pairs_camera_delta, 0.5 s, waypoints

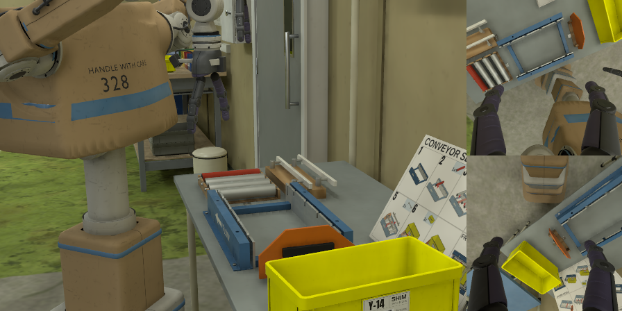R -50 -75 1303, 3 97 24, 45 -23 86, 126, tips 0 -74 146, 0 74 147. L 29 -299 1558, 9 99 14, -14 15 -98, 126, tips 0 75 146, 0 -74 147. Base. Camera 613, -3 -97 -24

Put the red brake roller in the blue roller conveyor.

R: position x=+0 y=+0 z=+0 rotation rx=+0.0 ry=+0.0 rz=-0.1 | L: position x=+75 y=-18 z=+68 rotation rx=-16.0 ry=-42.6 rz=-12.9 | base forward=+0 left=+0 turn_left=+0.0
